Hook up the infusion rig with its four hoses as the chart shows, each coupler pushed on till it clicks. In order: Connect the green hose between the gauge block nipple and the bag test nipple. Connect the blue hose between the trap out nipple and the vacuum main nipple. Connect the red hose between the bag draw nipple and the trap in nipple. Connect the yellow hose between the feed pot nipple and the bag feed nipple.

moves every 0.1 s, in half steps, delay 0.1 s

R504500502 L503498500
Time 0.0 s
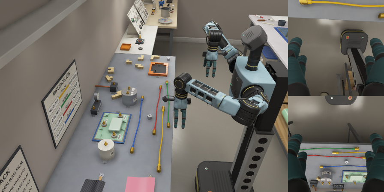C535 R607689581500600500491500400112t519434631i519566631m481566631r481434631e622650655 L551710492500600500509500600112t519566631i519434631m481434631r481566631e614668449

B503502500
B510506499
R500500500 L501500502 B520511498
B531516497
B540521496
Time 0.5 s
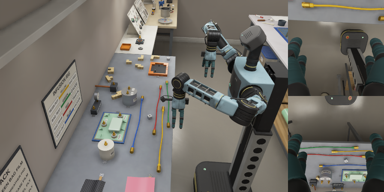C535 R603689580500600500491500400112t519434631i519566631m481566631r481434631e618650653 L547709490500600500509500600112t519566631i519434631m481434631r481566631e609668448

B547525495
B552528494
B554529494
B554530494
B553529495
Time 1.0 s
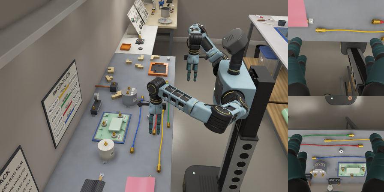C535 R575690569500600500489500401112t519434631i519566631m481566631r481434631e594650643 L517710481501600500511499599112t519566631i519434631m481434631r481566631e582668438

B550527495
B544523495
B536519496
B527514497
B516509499
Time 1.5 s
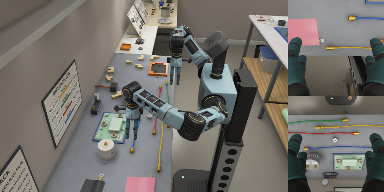C535 R550690560501600500487500401112t519434631i519566631m481566631r481434631e571650634 L491711473501600501513499599112t519566631i519434631m481434631r481566631e554668429

B506504499
hold
hold
hold
hold
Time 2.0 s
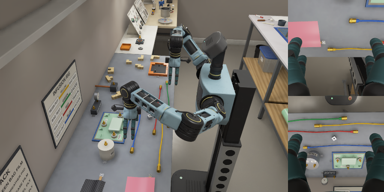C535 R550689560500600500487500401112t519434631i519566631m481566631r481434631e567650632 L490710473500600500513500599112t519566631i519434631m481434631r481566631e550668427

hold
hold
hold
hold
hold
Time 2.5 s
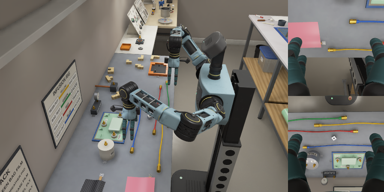C535 R548690559500600500487500401112t519434631i519566631m481566631r481434631e566650632 L489710473500600500513499599112t519566631i519434631m481434631r481566631e549668427

hold
R501502504500502500500t500501500i500499500m500499500r500501500 L503500503500502500500t500499500i500501500m500501500r500499500
R502514524500508500500t500512500i500488500m500488500r500512500 L514508517500508500500t500488500i500512500m500512500r500488500
R499528550500518500500 L528518534500518500500
R492546579500530500500t500511500i500489500m500489500r500511500 L543530555500530500500t500489500i500511500m500511500r500489500
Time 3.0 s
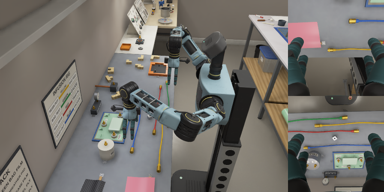C535 R548691561500600500485500401103t519441632i519560632m481560632r481440632e567650633 L490711474500600501515499599104t519559632i519440632m481440632r481560632e549668427

R481558600500538500500t500510499i500490499m500490499r500510499 L552538573500538500500t500489500i500511500m500511500r500489500
R472566611499544498500t500511500i500490500m500490500r500510500e549562579 L557542582500542500500t500489500i500511500m500511500r500489500
R466570613499544498500t500511500i500489500m500489500r500511500e554564572 L558544584499544498500t500489500i500511500m500511500r500489500
R462570611499546498500t500512500i500489500m500489500r500511500 L558544584500544497500t500489500i500511500m500511500r500489500
R462570611500546500500t500512500i500489500m500489500r500511500 L560544583500546497500t500489500i500511500m500511500r500489500
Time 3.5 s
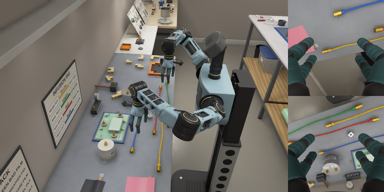C535 R543704582501600498458499409071t519457631i519545631m481545631r481455631e575662648 L500719489500600499542501591071t519543631i519456631m481456631r481544631e548669428

R465570612502546499500t500512500i500489500m500489500r500511500 L561544584502544499500t500489500i500511500m500511500r500489500e471490534
R469570613503544500500t500512500i500489500m500489500r500511500 L561544584502544499500t500488500i500511500m500511500r500489500
R477568617503544500500t500507500i500488500m500488500r500512500 L561542584502544499500t500489500i500512500m500512500r500488500
R485568618501544502500t500505500i500489500m500489500r500511500 L561542584502544499500t500494500i500511500m500511500r500489500
R495566620501544502500t500504500i500494500m500494500r500506500 L563540583502544499500t500496499i500506499m500506499r500494499
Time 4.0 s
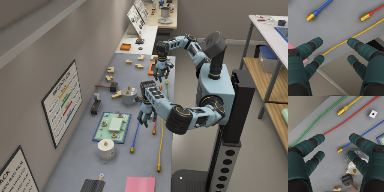C535 R536717603502600498433499426041t519473631i519530632m481530632r481470632e587676659 L511728505501600499567500575041t519527632i519470632m481470632r481530632e541667436

R504564621503544500500t500504499i500495499m500495499r500505499 L563540583502542499500t500496499i500505499m500505499r500495499
R512562622504542502500t500512497i500484495m500484495r500516495 L562540581502542499500t500499500i500502500m500502500r500498500e460492571
R521560620504542502500t500501500i500499500m500499500r500501500 L561540577500540500500i500501500m500501500r500499500
R529558621504540502500t500498501 L560538573500540500500
R536556620506540501500 L558538571500540500500
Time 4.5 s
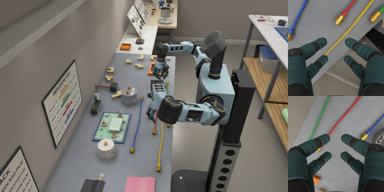C535 R537732631500600497412499453020t519481630i519518630m481518630r481482630e604689663 L525737524501600498588500548030t519523631i519477631m481477631r481523631e533665449

R542554618506540501500e576550489 L559538568502540499500
R545554615506540501500t500499500 L557540567502538499500
R547554614506538501500 L555540564502538499500
R550556614504538499500 L555542561502538499500
R551556613504540499500 L553546558503540500500
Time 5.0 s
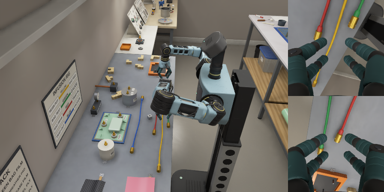C535 R546744656500600499402499480029t519477631i519523631m481523631r481477631e621699661 L537746539501600497598500521030t519523631i519477631m481477631r481523631e527667466

R549556610504540499500e540518485 L553548555503540500500
R540550594506536501500e527516488 L545544546503536500500
R530540574503528500500 L535536533502530499500
R516524544503518500500 L522522518502518499500
R508510519
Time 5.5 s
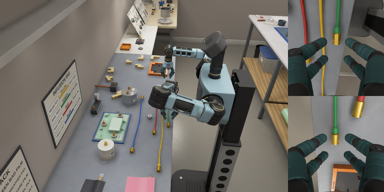C535 R554755675500600501400500503030t519477631i519523631m481523631r481477631e629703658 L546754549500600497600500497030t519523631i519477631m481477631r481523631e524672482

L504502499
hold
hold
hold
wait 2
R502496496 L502500496
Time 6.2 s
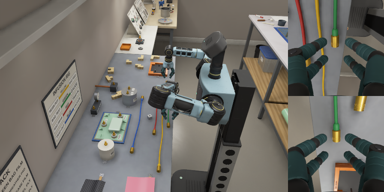C535 R555756678500600501400500507030t519477631i519523631m481523631r481477631e629703658 L547756550500600498600500493030t519523631i519477631m481477631r481523631e524673483

hold
L502498496
L502498496
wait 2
R501514492 L503516503
R500532484 L500534510e500510526
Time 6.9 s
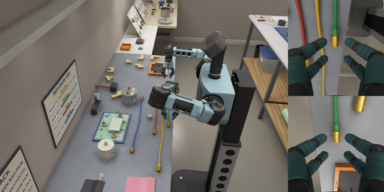C535 R555756678500600502400500507030t519477631i519523631m481523631r481477631e629703658 L547756550500600498600500493030t519523631i519477631m481477631r481523631e524673483

R497552477501498502500 L500554516e499522537
R497564474 L500564518500500503500e499532542
R498562478 L500562516e497534534
R500554482 L502556512e498532530
R501540489500500500500 L502542506
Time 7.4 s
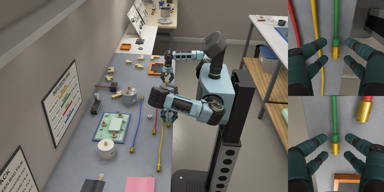C535 R554765675500600502400500506030t519477631i519523631m481523631r481477631e629703658 L547765552500600497600500494030t519523631i519477631m481477631r481523631e524678489

R502530490 L503530503
hold
L502508499
hold
hold
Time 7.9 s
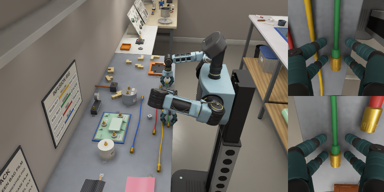C535 R554773673500600502400500506030t519477631i519523631m481523631r481477631e628703658 L546772554499600498600501494030t519523631i519477631m481477631r481523631e523681492

Rt500505500i500494500m500494500r500506500 Lt500495500i500505500m500505500r500495500
hold
Rt500505500i500494500m500494500r500506500 Lt500495500i500505500m500505500r500495500
Rt500505500i500494500m500494500r500506500 Lt500495500i500505500m500505500r500495500
Rt500505500i500494500m500497500r500501500 Lt500495500i500505500m500505500r500495500
Rt500505500i500494500m500499500 Lt500495500i500505500m500501500r500499500
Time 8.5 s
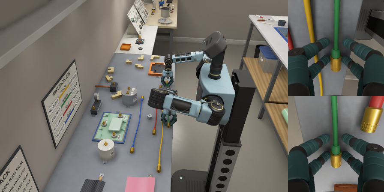C535 R554772673500600502400500506017t519483631i519517631m481518632r481482632e628703658 L547772554500600498600500493019t519518631i519482631m481482631r481518631e523681492

Rt500505500i500494500m500500499 Lt500495500i500505500
Rt500505500i500494500r500501499 Lt500495500i500505500m500500499
Rt500505500i500494500 Lt500495500i500505500
Rt500506499i500494499 Lt500495500i500505500
Rt500507499i500492499 Lt500495500i500505500
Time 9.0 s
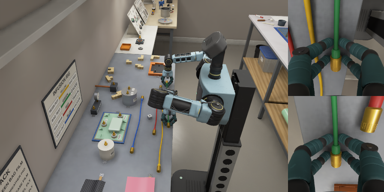C535 R554772673500600502400500506005t519489632i519510632m481518631r481482632e628703658 L547772554499600498600500493006t519511631i519489631m481482631r481518631e523681492

Rt500511495i500484493m500486495r500514495 Lt500494500i500506500
Rt500526484i500462473m500463478r500538478 Lt500493499i500507499
Rt500538469i500450448m500450456r500551456 Lt500489495i500516493m500513496r500486495
Rt500541465i500449440m500448449r500552448 Lt500473483i500538473m500537479r500462478
Ri500449441m500449449r500551449 Lt500461469i500550448m500550457r500449456
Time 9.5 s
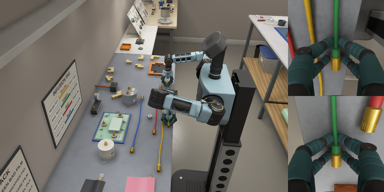C535 R554772673500600502400500507003t519490632i519509632m481516631r481485631e628703658 L547772554499600498600500493004t519510633i519489633m481482631r481517631e523681492

R502492499 L500494497t500459465i500551441m500551450r500448448
R502456496 L500458500t500459465
R499412493 L503414503
R500378490e506500498 L503382503
R502372490e500502500 L504376502
